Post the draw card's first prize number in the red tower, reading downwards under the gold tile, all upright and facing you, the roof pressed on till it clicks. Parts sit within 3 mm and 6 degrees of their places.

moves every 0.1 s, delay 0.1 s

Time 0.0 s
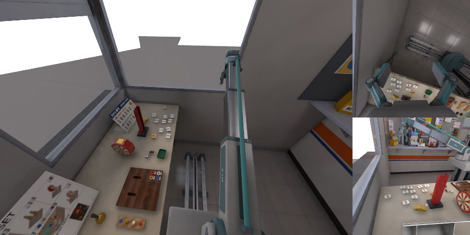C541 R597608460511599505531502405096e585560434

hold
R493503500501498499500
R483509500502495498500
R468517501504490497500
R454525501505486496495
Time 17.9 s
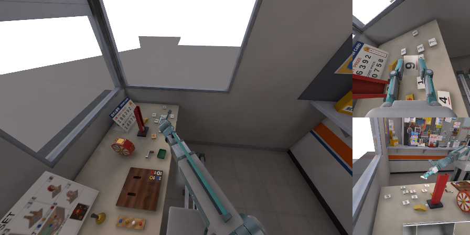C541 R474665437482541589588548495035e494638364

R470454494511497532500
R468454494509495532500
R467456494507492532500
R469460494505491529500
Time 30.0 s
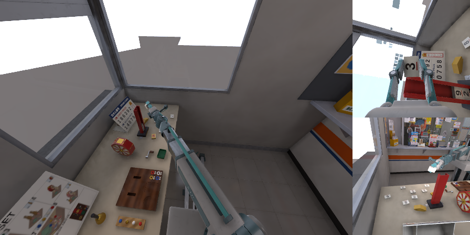C541 R449634440449503586525596512035e489631369

R462474477490482519500
R456476479488480518500
R458484485489483514500
R463493492492487508500
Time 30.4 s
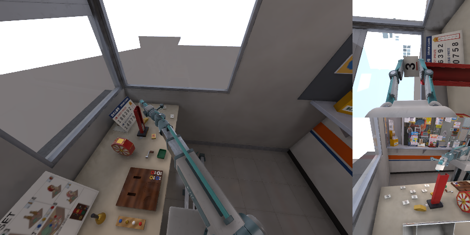C541 R437626434434500575506600505035e487627368

R474498496
hold
R493500499
hold
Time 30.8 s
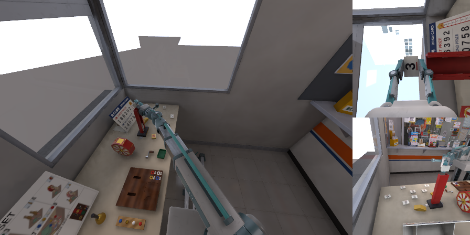C541 R430625432428500569500600500035e483625371

hold
hold
R501508500
R501515500500501500500
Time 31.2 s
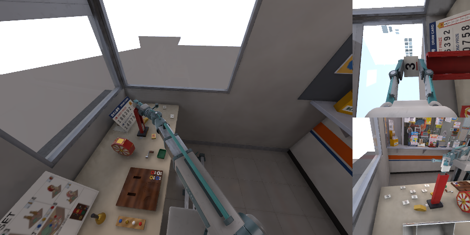C541 R429625432427500569500600500035e482625371

R501521500
R501523500
R500528500
R500535500
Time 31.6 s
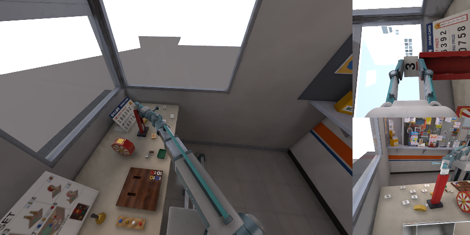C541 R429631432428500569500600500035e482629371

R500545500
R500555500
R500561500
R500564500
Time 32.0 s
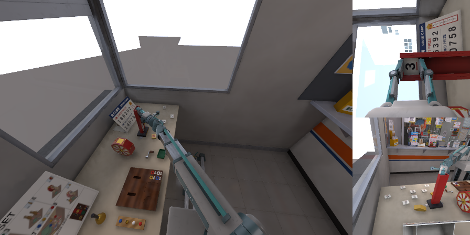C541 R429645432428500569500600500035e482640371

R500564500
R500562500
R500554500
R500544500500500500510
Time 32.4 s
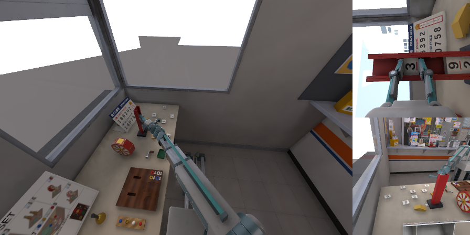C541 R429664432428500569500600500035e482656371

R500529500500500500507
hold
hold
hold
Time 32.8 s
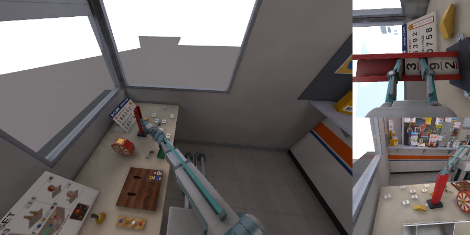C541 R429673432428500569500600501042e481666372

hold
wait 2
R508500493
R516500487
R525500488501503498500
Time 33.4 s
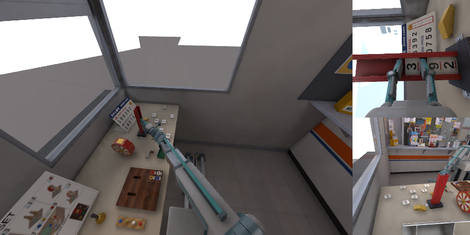C541 R429673432428500569500600500042e482666371

R530500496502506494500
R531501514505510487500
R529501532507514481500
R527502547508516476500
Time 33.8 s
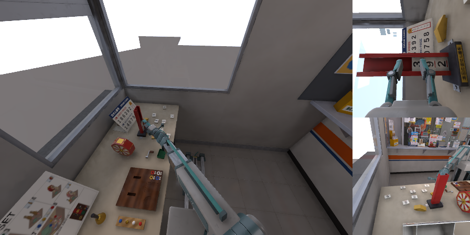C541 R438673430431502573505600502042e487665367

R525502555508516472503
R523502559506515470500
R522503558504514469504
R518502551503512473500
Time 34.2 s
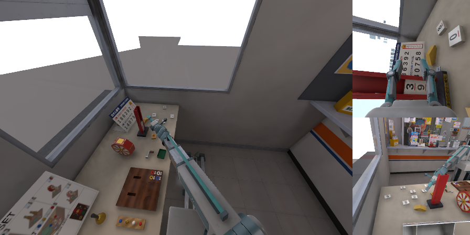C541 R446674445446512583532594507045e487661376

R515502542501509478500
R512501534500506482500
R511500530499505484500
R512501534498504482500
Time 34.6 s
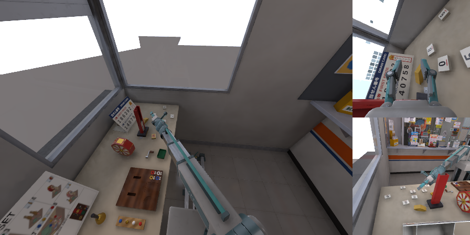C541 R450675459460523589556583504046e483657386

R515503544496504477500
R517504554494503471503
R518506561492501468500
R518507563490499467500
